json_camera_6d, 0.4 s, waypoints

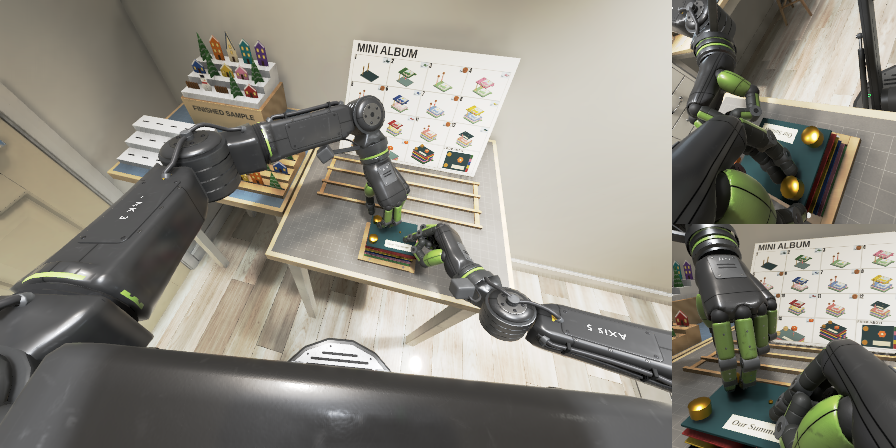R 163 37 554, -61 0 79, 25 -95 18, 0, tips 21 44 80, 17 48 124, 6 44 74, -10 40 66, -22 39 60. L 98 -18 579, -1 55 84, -58 -69 44, 25, tips 15 -27 124, 23 -66 125, 7 -68 125, -10 -40 66, -21 -39 59. Base. Head 5 57. Camera 547, 0 -55 -84
{"right": {"position": [0.163, 0.037, 0.554], "rotation": [-0.752, -0.307, -0.584, 0.246, -0.952, 0.184], "gripper": 0.000, "thumb": [0.021, 0.044, 0.080], "index": [0.017, 0.048, 0.124], "middle": [0.006, 0.044, 0.074], "ring": [-0.010, 0.040, 0.066], "little": [-0.022, 0.039, 0.060]}, "left": {"position": [0.098, -0.018, 0.579], "rotation": [-0.818, 0.478, -0.320, -0.576, -0.687, 0.443], "gripper": 0.025, "thumb": [0.015, -0.027, 0.124], "index": [0.023, -0.066, 0.125], "middle": [0.007, -0.068, 0.125], "ring": [-0.010, -0.040, 0.066], "little": [-0.021, -0.039, 0.059]}, "base": [0.000, 0.000, 0.000], "head": [0.086, 0.987]}

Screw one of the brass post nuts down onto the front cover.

{"right": {"position": [0.163, 0.039, 0.557], "rotation": [-0.753, -0.311, -0.581, 0.246, -0.951, 0.190], "gripper": 0.000, "thumb": [0.021, 0.044, 0.080], "index": [0.016, 0.046, 0.124], "middle": [0.006, 0.044, 0.074], "ring": [-0.010, 0.040, 0.066], "little": [-0.022, 0.039, 0.060]}, "left": {"position": [0.097, -0.018, 0.579], "rotation": [-0.175, 0.823, -0.540, -0.985, -0.148, 0.093], "gripper": 0.025, "thumb": [0.015, -0.026, 0.124], "index": [0.023, -0.067, 0.126], "middle": [0.007, -0.067, 0.125], "ring": [-0.010, -0.040, 0.066], "little": [-0.021, -0.039, 0.059]}, "base": [0.000, 0.000, 0.000], "head": [0.086, 0.987]}
